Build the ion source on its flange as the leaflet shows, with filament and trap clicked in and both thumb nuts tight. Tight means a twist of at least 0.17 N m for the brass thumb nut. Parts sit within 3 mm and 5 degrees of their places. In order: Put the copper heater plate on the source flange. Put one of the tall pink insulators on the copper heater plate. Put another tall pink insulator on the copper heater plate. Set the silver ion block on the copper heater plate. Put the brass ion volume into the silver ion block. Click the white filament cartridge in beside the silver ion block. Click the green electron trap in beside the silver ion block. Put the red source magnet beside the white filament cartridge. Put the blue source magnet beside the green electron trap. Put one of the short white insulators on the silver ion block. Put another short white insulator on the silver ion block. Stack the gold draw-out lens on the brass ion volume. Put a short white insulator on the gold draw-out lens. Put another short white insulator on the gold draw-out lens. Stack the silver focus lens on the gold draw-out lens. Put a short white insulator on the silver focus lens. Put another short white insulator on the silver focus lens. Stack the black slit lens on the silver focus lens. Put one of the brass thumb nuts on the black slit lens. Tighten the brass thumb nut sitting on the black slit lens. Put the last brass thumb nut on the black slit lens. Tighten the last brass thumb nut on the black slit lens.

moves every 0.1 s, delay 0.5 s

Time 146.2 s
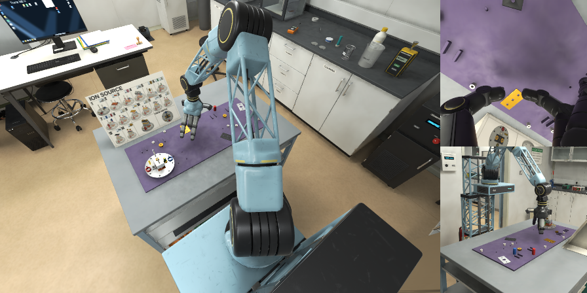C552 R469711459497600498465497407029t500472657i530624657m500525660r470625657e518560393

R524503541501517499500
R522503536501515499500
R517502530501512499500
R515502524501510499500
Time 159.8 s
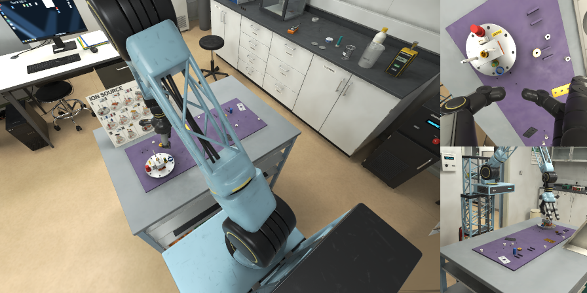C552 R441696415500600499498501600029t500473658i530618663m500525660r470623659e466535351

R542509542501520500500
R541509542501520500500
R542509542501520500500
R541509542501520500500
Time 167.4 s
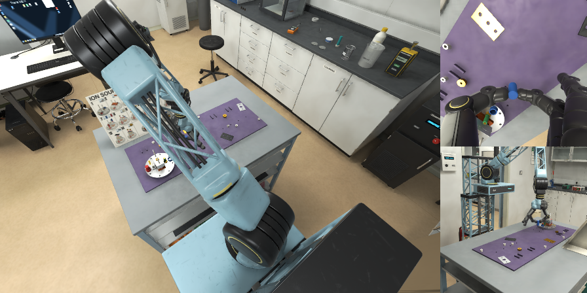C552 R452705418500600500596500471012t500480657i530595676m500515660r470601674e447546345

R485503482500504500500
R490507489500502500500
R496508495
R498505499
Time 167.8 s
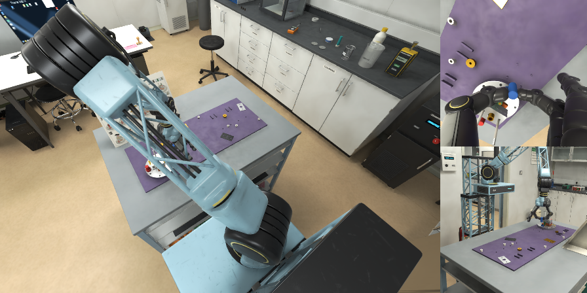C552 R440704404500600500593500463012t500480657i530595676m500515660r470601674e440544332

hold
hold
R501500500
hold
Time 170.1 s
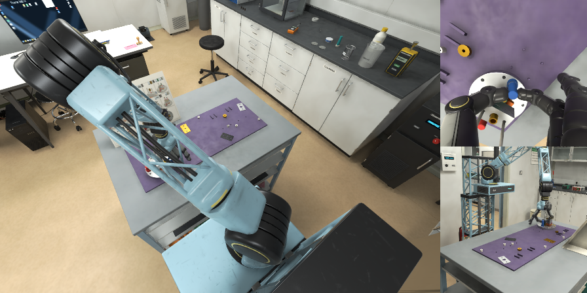C552 R435713398500600500591500459012t500480657i530595676m500515660r470601674e436549332

hold
hold
hold
hold
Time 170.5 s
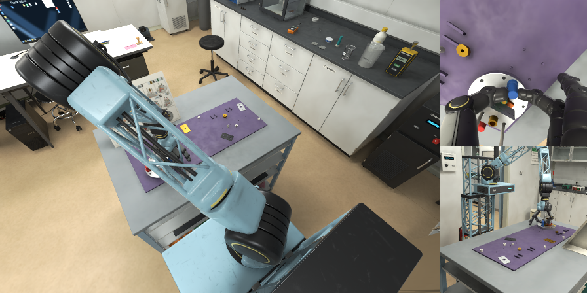C552 R435715398500600500591500459012t500480657i530595676m500515660r470601674e435550334

Rt500504498m500492496r500503498
Rt500501500m500499500r500501500
Rt500499500m500501500
hold
Rt500499500m500500499
Rt500498500i500502499m500501499
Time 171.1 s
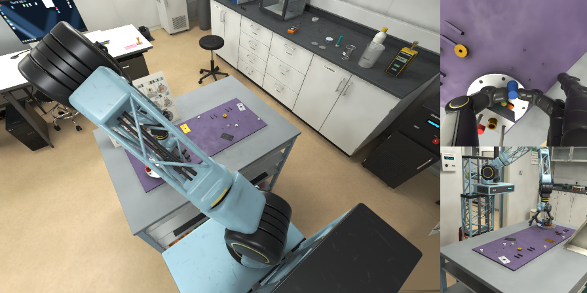C552 R435716398500600500591500459012t500480657i530595676m500515660r470601675e435550334

Rt500494500i500507497m500506499r500505497
Rt500493501i500515492m500507500r500513491
Rt500493501i500517490m500505500r500515489
Rt500495500i500516489r500510493
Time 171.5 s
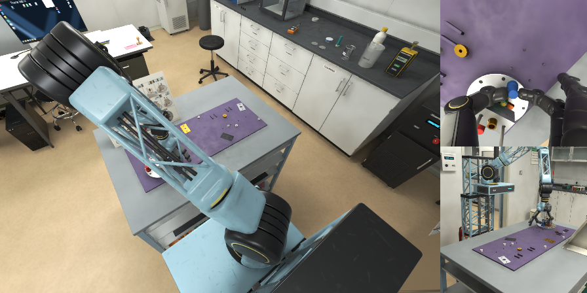C552 R435716398500600500591500459015t500479658i530595676m500517660r470602674e435550334

Rt500496500i500513490r500511491
Ri500510493r500508493
R500493500t500499500
R500481500i500503497r500503497
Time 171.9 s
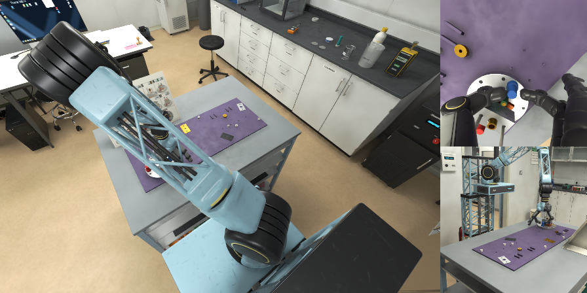C552 R435716398500600500591500459027t500473658i530608669m500523660r470612667e435550334

R502474505500498500500t500501500i500501499
R506477514500495500500t500501501i500502498r500501499
R511488528500490500500t500504500m500499500
R515498541500485500500t500502499i500503497m500498499r500500501
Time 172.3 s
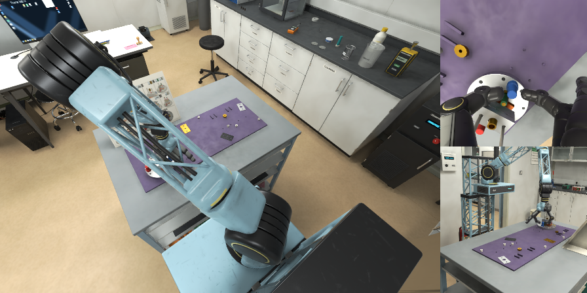C552 R435714398500600500591500459030t500470657i530624658m500524660r470623658e436550333

R518503549500481500500t500505498i500499500m500493497r500496504
R520505553500480500500t500503500i500503497m500499500r500501500
R521505554500480500500t500502500i500504497m500498500r500499500
R521506554500480500500t500504499i500502498m500494498r500497502
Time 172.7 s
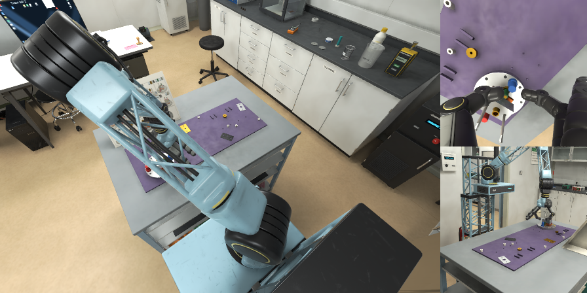C552 R437707404500600500594500466029t500471658i530622660m500524660r470624657e439546333

R520506554500480501500t500500501i500505496m500502501r500502498
R520506554500480501500t500500501i500503497r500503497e518519538
R520505554501480501500r500503497
R520505554501480500500r500503497
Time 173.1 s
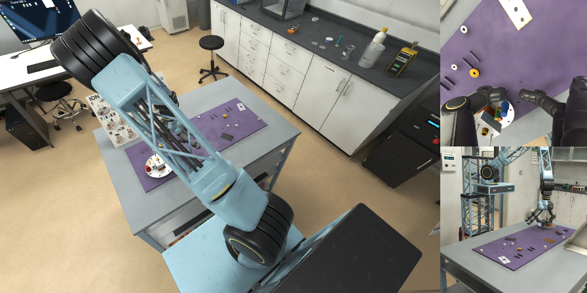C552 R445708424500600500600500492022t500475657i530620661m500520659r470623658e445551349

R520505553501480500500r500507494
R519506551501481501500r500508493
R518505547501483501500r500507493
R516504542500485500500r500503497
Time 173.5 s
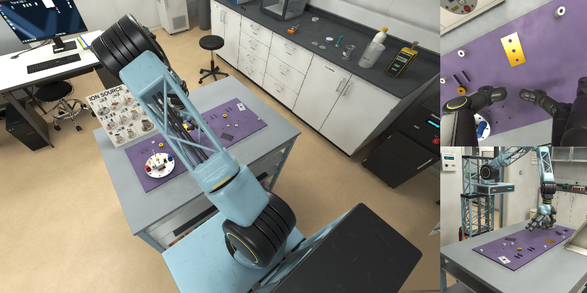C552 R453711446500600499598500521022t500476658i530624657m500522660r470618663e452559365

R513503536500487500500r500504496
R511503530501489501500r500503497
R510503524501491501500
R507501518501493500500
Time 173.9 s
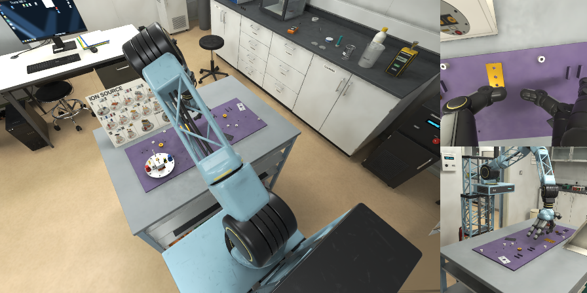C552 R462713466500600499588500547023t500475658i530625657m500522660r470622659e461568379

R504501512501496500500r500503497
R502500505501498500500r500503497
hold
Rr500503497
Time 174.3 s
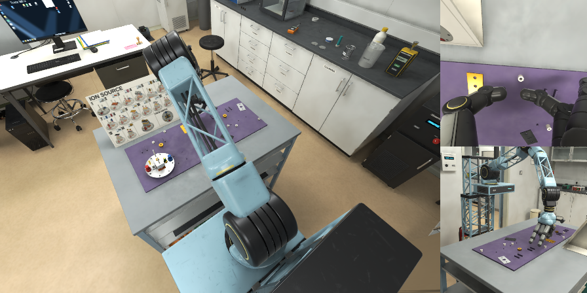C552 R467714480500600499579501562023t500475658i530625657m500522660r470620661e468576387

R499500500r500503497
Rr500506495
Rr500507494
Rr500507493
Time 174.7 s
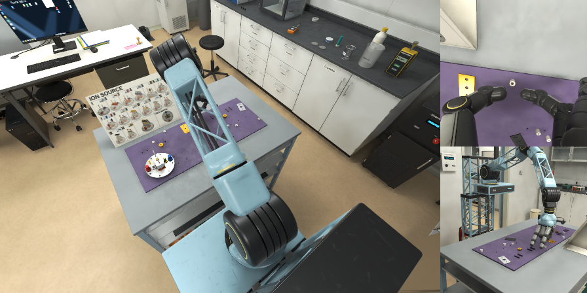C552 R468714482500600500577500564023t500475658i530625657m500522660r470619662e469577388

Rr500503497
R500501500r500502498
R501509499
R501517498r500504496
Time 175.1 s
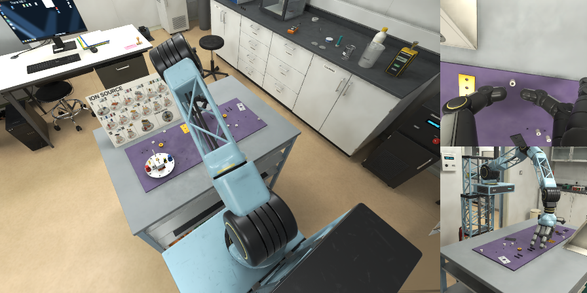C552 R467714482500600500577500564023t500475658i530625657m500522660r470622660e469577388

R501522497
R500522498
R500518498r500504496
R500512500
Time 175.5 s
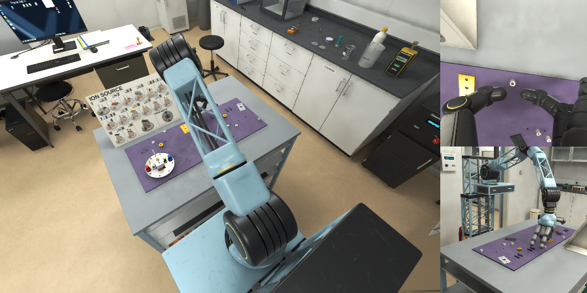C552 R468716482500600500577500564023t500475658i530625657m500522660r470622659e469578389

R500505500
hold
hold
Rt500502500m500499500r500503497
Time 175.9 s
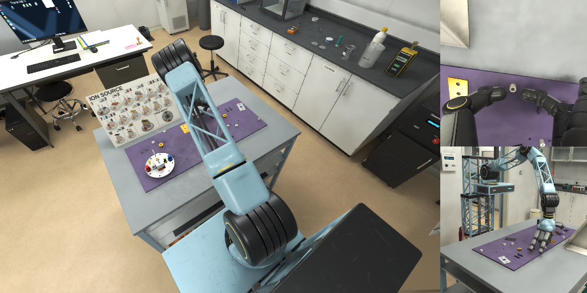C552 R468724481500600500577500564023t500475658i530625657m500522660r470622660e469583391

Rt500505500m500495500
hold
Rt500504500m500495500
Rt500503500m500495500
Rt500503500m500495500
Rt500504500m500495500
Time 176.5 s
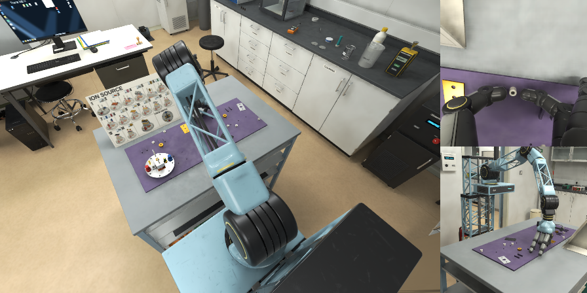C552 R468725482500600500577500564020t500477658i530625657m500521660r470621660e469584391

Rt500500499i500499501m500499499r500503497
Rt500501498i500495504m500496497r500501499
Rt500503497i500493506m500493496r500497503
Ri500492506r500494505
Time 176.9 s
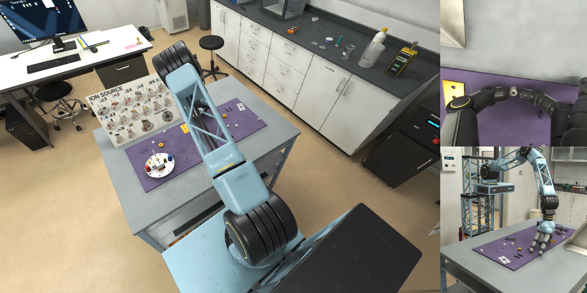C552 R468725482500600500577500564011t500481658i530625657m500516660r470621660e469584391

Rt500505498i500492506m500493497r500492506
Ri500492506r500491506
Ri500492505r500492506
Ri500492505r500492506
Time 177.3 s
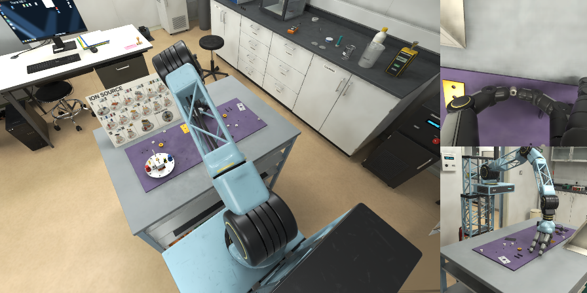C552 R468725481500600500577500564009t500481658i530621660m500514659r470619662e469584391

R498501499i500492505
Ri500492505r500493505
Ri500492504
R499499499i500492504
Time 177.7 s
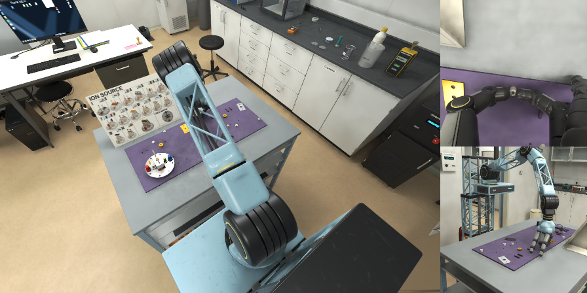C552 R468725482501600500577499564008t500482657i530612667m500513659r470615665e469584391

R499495499
R499487499
R500477499
R499471492499499501500
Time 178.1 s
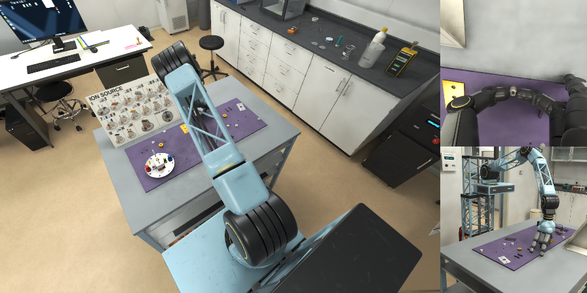C552 R468725482501600501577499564008t500482658i530602673m500513659r470614666e468584391

R493473480499497501500
R485480466500495500500
R480484455500494500500
R477486448500493500500e483466468
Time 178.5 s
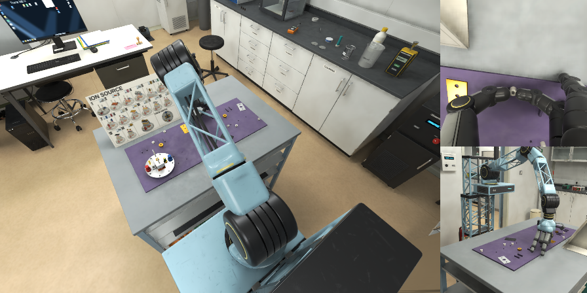C552 R467722481501600500577499564008t500482658i530596676m500513659r470608671e469580389

R478487446499493500500e484468467
R477488446499493499500e486470467
R477488447499492499500e490470467
R477487447499492499500
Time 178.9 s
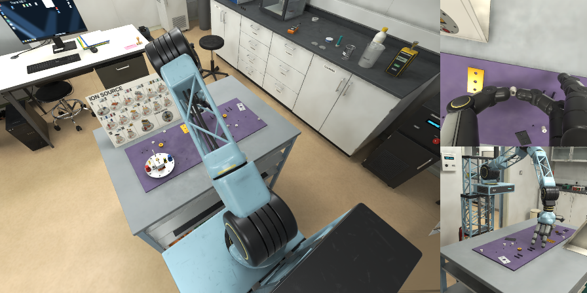C552 R463712472500600500574500567008t500482658i530596676m500514659r470607671e466567381

R477487446499493500500
R476487446499493500500
R476487446499492500500
R476487447499492500500
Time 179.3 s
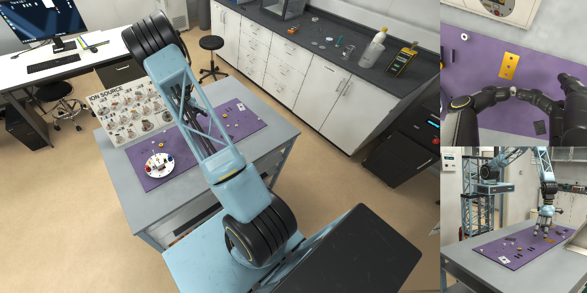C552 R454707450500600501567500574008t500482658i530596676m500514659r470607671e461554367

R477488447499493500500
R479488448499493499500
R479488450499493499500
R480489454499494500500
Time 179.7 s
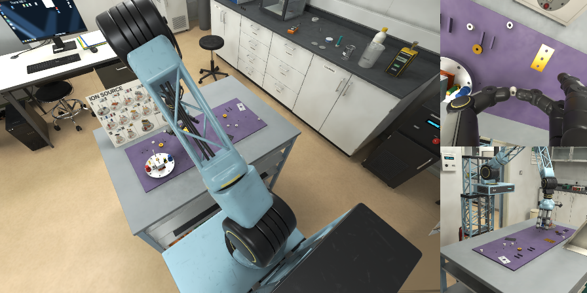C552 R443701426500600500557500582008t500482658i530596676m500514659r470607671e458543353

R482490459499495500500
R485492465500495500500
R487493471500495500500
R491496477
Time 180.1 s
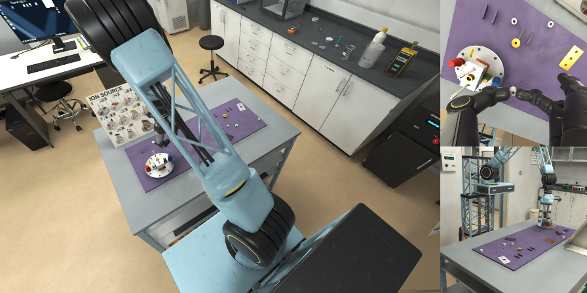C552 R435697408500600500550500587008t500482658i530596676m500513659r470607671e457534339

R494501485499498500500
R496503491
R498502497
R499500499
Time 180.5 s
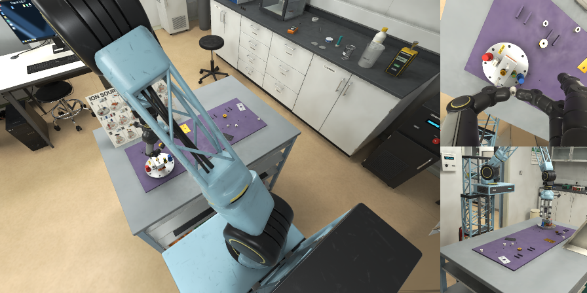C552 R428693392500600501543499590008t500482658i530596676m500513659r470607671e456529329

R500500500
hold
hold
hold
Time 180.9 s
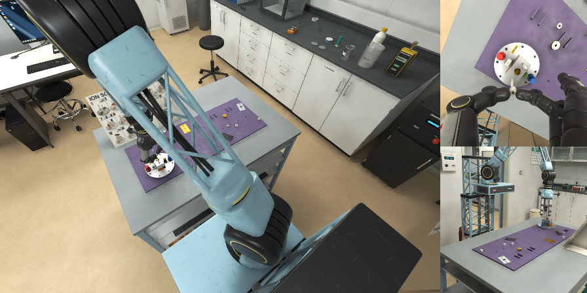C552 R426693386500600500541500591008t500482658i530596676m500513659r470607671e456529327

hold
hold
hold
R501502500
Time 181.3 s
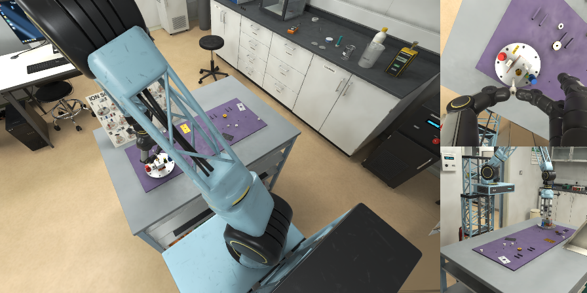C552 R425693386500600500541500591008t500482658i530596676m500513659r470607671e456529327

R501504500
R501506500
R502505500
R502505500
R501505500
R500512500
R499519500
R499524500
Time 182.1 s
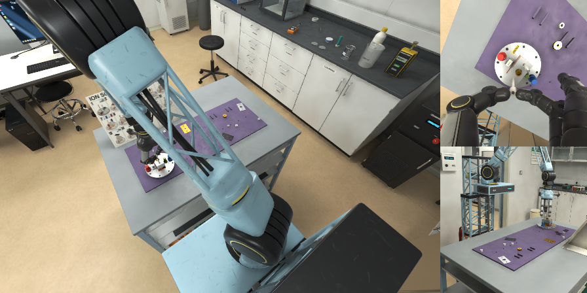C552 R426695386500600500541500591008t500482658i530596676m500513659r470607671e455530329

R500525500
R501520500
R501514500t500503499i500499500m500495498
Rt500501499m500498499r500501500
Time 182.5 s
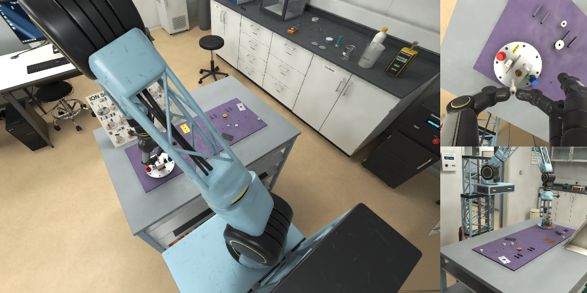C552 R426698386500600500541500591008t500482657i530596676m500513659r470607671e453532331

R500501500t500499500i500501500m500501500
Ri500501500
Rt500499500m500501500r500500501
Rt500499500r500498502
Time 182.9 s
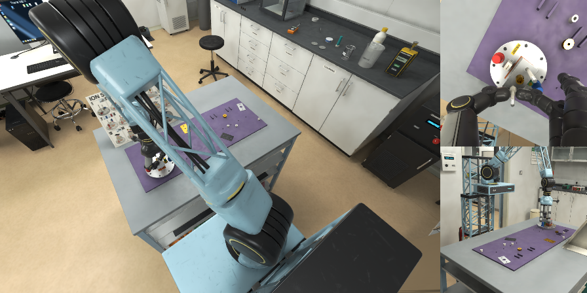C552 R426707386500600500541500591008t500482657i530596676m500513659r470607671e450537336

Rt500497500m500503500r500499501
Rt500494500m500505499
Rt500496500i500503498r500503498
Rt500499500i500516491m500503500r500509494
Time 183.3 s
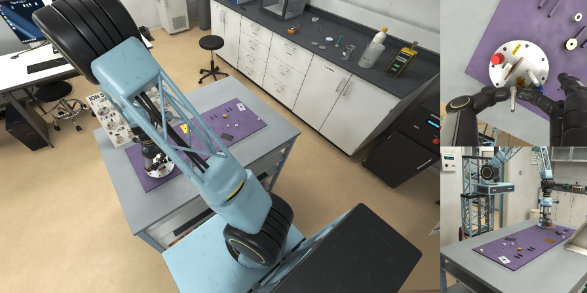C552 R426708386500600500541500591011t500481658i530596676m500515660r470607671e450537336

Ri500517490r500507495
Ri500516490m500501501r500512490
Ri500514490
Ri500511491r500508494
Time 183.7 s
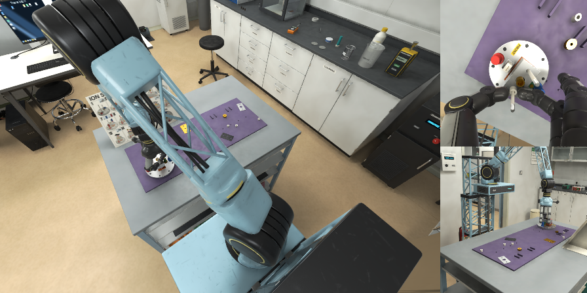C552 R426708386500600500541500591018t500477658i530596676m500519659r470607671e450537336

Ri500507494r500506496
Rr500505496
R500493500i500502498r500506495
R500481500r500506495
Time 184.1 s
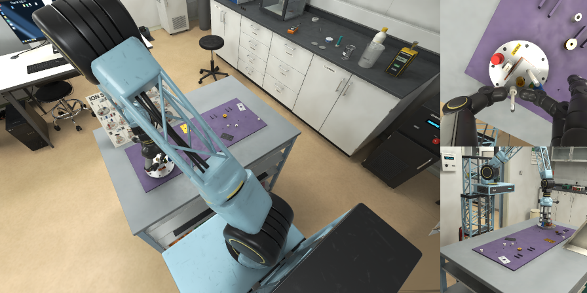C552 R426708386500600500541500591020t500477658i530615665m500520660r470614666e450537336

R501468500
R501459500
R507464505
R517477512
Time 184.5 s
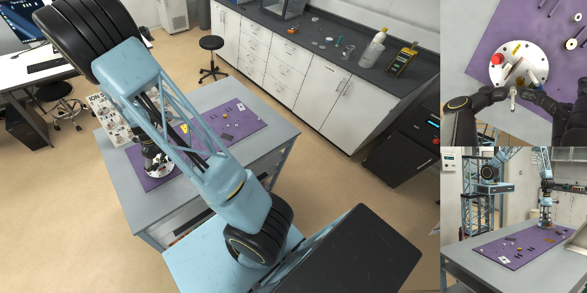C552 R426708386500600500541500591020t500477658i530623658m500521660r470620661e450537336

R530493520t500498500m500502500
R540502528
R547506531
R549507533
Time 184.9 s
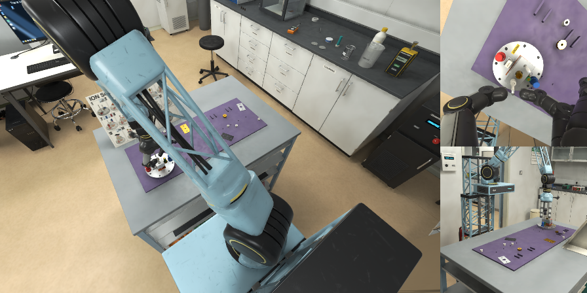C552 R426695386499600500541500591020t500477658i530624657m500521660r470624658e457528328

R549508533e516505528
R549508533
R550507534
R550507534
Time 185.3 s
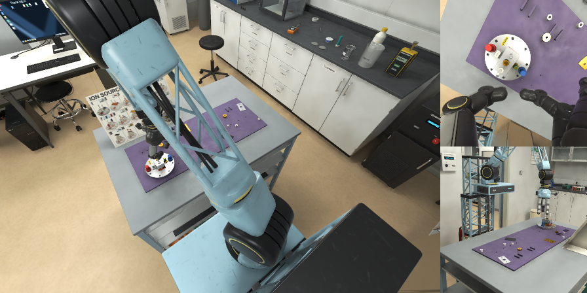C552 R439692395500600500541500591023t500476658i530624657m500522660r470624658e464527336

R550507534
R549508533
R549507533
R550507533
